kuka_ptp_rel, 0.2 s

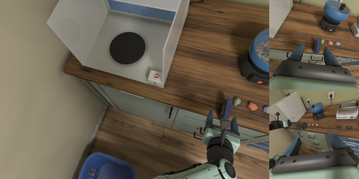R joints 28 -25 -29 129 54 72 68, 213 -330 1082, 75 53 -40, 51 -85 -16, 94. L joints -3 10 27 135 61 -41 120, 396 64 976, 81 -5 -59, -4 -100 3, 66. Torso joints 292. Camera 205 223 1657, 28 23 -93, 33 -93 -13

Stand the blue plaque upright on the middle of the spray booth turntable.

R: PTP_REL {A1 0.04, A2 -0.12, A3 -0.03, A4 0.08, A5 -0.05, A6 0.04, A7 -0.01}
L: PTP_REL {A1 -2.01, A2 4.90, A3 0.42, A4 -0.92, A5 -1.21, A6 -5.48, A7 2.09}
